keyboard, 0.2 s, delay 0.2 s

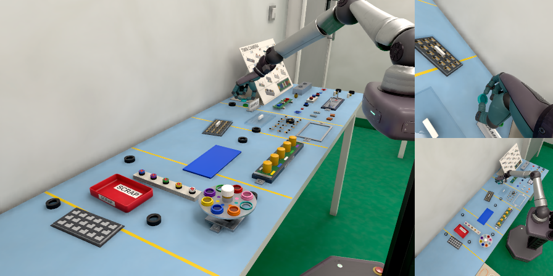R 162 452 1430, -4 100 1, -98 -4 19, 11, tips 17 27 107, 18 64 108, 7 44 68, -10 41 61, -21 40 55. Base. Camera 517, 0 41 91, 100 0 0

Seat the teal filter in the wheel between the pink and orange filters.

> a5 r11 s52 q8 x4
